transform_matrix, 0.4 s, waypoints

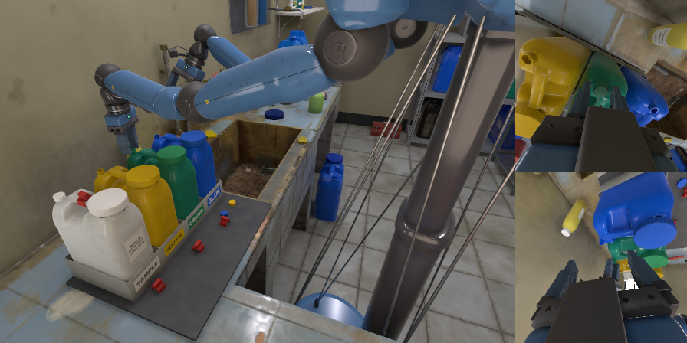R 696 9 726, 29 44 -85, -95 7 -29, 94. L 714 221 617, 0 -1 -100, 46 -89 1, 39. Base. Camera -90 670 1039, 48 -70 -53, -83 -56 -1
right matrix: 0.071 -0.954 0.292 0.696 -0.894 0.069 0.442 0.009 -0.442 -0.292 -0.848 0.726; gripper: 0.094
left matrix: 0.890 0.456 0.004 0.714 0.456 -0.890 -0.006 0.221 0.001 0.007 -1.000 0.617; gripper: 0.039
base: 0.000 0.000 0.000

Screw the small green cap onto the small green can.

right matrix: 0.071 -0.954 0.292 0.696 -0.895 0.069 0.442 0.009 -0.441 -0.292 -0.848 0.726
left matrix: 0.161 0.987 0.002 0.713 0.987 -0.161 -0.001 0.220 0.000 0.002 -1.000 0.616
